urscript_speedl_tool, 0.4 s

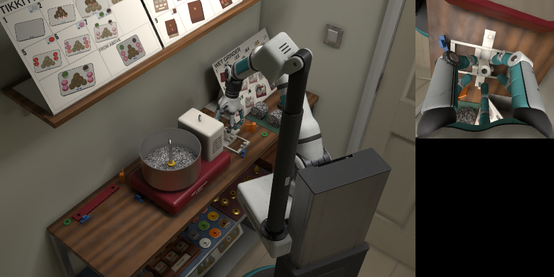R 86 1346 1551, -11 98 -15, -20 13 97, 56, tips 0 -36 147, 34 -11 147, 21 29 147, -21 29 146, -34 -11 146. Base. Camera 2286, 0 68 74, 100 0 0

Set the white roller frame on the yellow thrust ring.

speedl(in_tool([-0.010, 0.008, 0.076, 0.00, 0.02, 0.00]), a=5)
rq_move(165)
set_thumb([0.000, 0.000, 0.000])
set_index([0.000, 0.000, 0.000])
set_middle([0.000, 0.000, 0.000])
set_ring([0.000, 0.000, 0.000])
set_little([0.000, 0.000, 0.000])
set_base([0.000, 0.000, 0.000])
